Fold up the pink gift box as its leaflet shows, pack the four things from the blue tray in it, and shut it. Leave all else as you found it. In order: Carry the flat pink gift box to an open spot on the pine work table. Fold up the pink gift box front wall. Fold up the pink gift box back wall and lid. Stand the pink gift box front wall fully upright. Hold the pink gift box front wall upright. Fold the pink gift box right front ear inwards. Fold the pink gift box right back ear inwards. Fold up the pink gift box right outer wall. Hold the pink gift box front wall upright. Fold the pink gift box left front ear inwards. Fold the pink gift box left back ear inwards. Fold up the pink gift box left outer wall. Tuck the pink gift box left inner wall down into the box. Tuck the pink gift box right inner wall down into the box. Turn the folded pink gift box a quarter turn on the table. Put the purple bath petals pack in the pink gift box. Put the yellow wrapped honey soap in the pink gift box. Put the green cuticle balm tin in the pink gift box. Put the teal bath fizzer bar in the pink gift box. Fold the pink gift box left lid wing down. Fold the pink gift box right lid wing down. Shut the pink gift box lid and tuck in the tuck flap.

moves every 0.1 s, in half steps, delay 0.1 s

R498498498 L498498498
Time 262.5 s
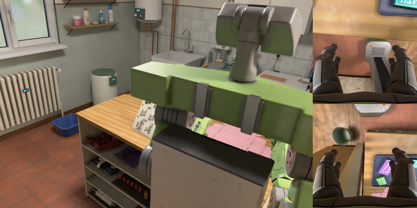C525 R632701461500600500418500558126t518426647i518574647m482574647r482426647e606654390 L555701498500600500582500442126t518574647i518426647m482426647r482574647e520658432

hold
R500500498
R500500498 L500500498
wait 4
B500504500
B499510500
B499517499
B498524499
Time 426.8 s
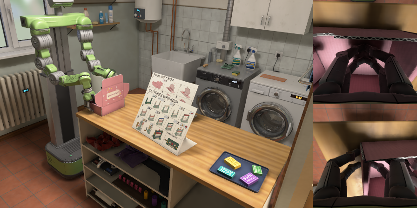C525 R384720675517598509560482578023t518484644i518523645m482522645r482484644e309672710 L412722701500600499563501578000t518505645i518496646m482496646r482505646e370662766

R489502487515500489500t500503499i500485496m500484495r500509497
R488500489515498489500t500504499i500483495m500482494r500509497
R490498491512498491500t500504499i500482494m500481493r500510497
Rt500505498i500481493m500480492r500511496
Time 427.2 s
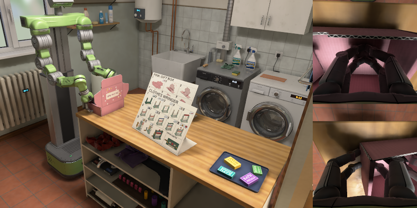C525 R383720674523595518558471576021t518485643i518522646m482521646r482485643e308673708 L412722701500600499563501578000t518505645i518496646m482496646r482505646e370662766

R497498497t500505498m500481492r500512496 L499496506
Rt500506498i500484493m500483493r500513495e500496498 L499470506e500496498
R500498500498500502500t500506498r500514495 L498436502r500459467e503484497
R499500504492500506500t500507497i500489495m500486494r500514494 L497410497498500502500
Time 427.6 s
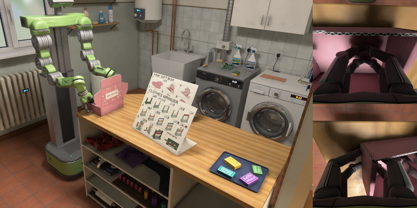C525 R382720673524595519558470576008t518488643i518512643m482512643r482489642e307672708 L412716701500600500563500578000t518505645i518496646m482496646r482505646e370661766

R501504504488500509500t500507497i500490495m500486494r500514494 L492412488491500504500
R501506506485500511500t500507497i500489496m500486494r500514494 L488434473481502510500
R501506504488500509500t500507497i500489495m500485493r500515493 L483460459474504517500
Rt500508496i500488494r500516492 L482480453469504518500
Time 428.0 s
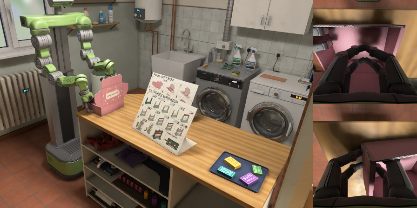C525 R382721673517598510560482578005t518489642i518510642m482511642r482490642e308672709 L410702695494599488563514576000t518505645i518496646m482496646r482505646e371655766

Rt500508496i500487494m500484492r500517491 L482492453467502517500t500477485i500536474m500536474r500465474
Rt500509496i500486494m500483492r500518491 L482494453467502517500t500483489i500528482m500528481r500473482
Ri500485493m500482491r500519491 L482494453467504517500t500490494i500519489m500519489r500482489
Rt500510495i500484492m500481490r500520490 L482494453467504517500t500496497i500509495m500509495r500492495
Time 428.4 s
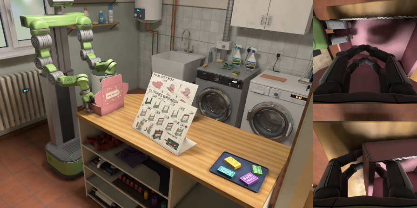C525 R383721673517598509560483578004t518490642i518510642m482510642r482491642e309672710 L406700684481592466562538569000t518506645i518496646m482496646r482506646e372657767

Rt500511495i500483492m500480490 L482496455467502517500t500501499i500501499m500501498r500499498
Rt500511494i500482491m500479489r500521488 L480494452467502517500t500501499i500500499
Rt500512494i500481490m500478488r500522488 L480496452467502517500r500498499
Rt500513493i500480489m500477487r500523487 L479496450468502515500m500502499
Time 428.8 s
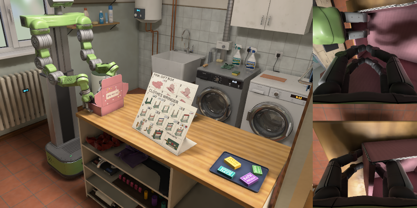C525 R383721673517598509560483578004t518490641i518510642m482510642r482491641e309672710 L402699674470579447557560557000t518509645i518495645m482494645r482507645e374660767

Ri500479489m500476486r500524486 L476500452475502513500t500495498i500507497m500508497r500492497
Rt500514492i500478488m500475485r500525485 L469502454484502507500t500483491i500523485m500524485r500476485
Rt500515492i500477488m500474485r500526485 L471506465t500478487i500530478m500531478r500469478
Ri500476487m500473485r500527484 L482502481498500502500t500486492i500521487m500522486r500478486
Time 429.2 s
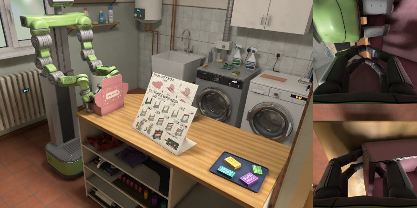C525 R383721673517598509560483578003t518490641i518510642m482510642r482491641e309672710 L397699665465570438554569548000t518507644i518497644m482496644r482506644e373662766

Rt500516491i500475486m500472483r500528483 Lt500493497i500511495m500512494r500489494
Lt500501500i500501500m500502499r500499499
Lt500502500i500498501m500498500r500501500
Lt500502500r500501500
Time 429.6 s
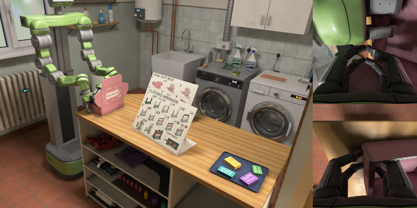C525 R383721673517598509560483578003t518490641i518510642m482510642r482491641e309672710 L395699663464570438553570548000t518510644i518495645m482494645r482508644e373662765

hold
L502500502t500490495i500514492m500515492r500486492
Lt500478487i500530479m500529479r500471479
Lt500474483i500534472m500534472r500466473
Lt500482489i500526482m500525482r500475483
Lt500489494i500517490m500516491r500484491
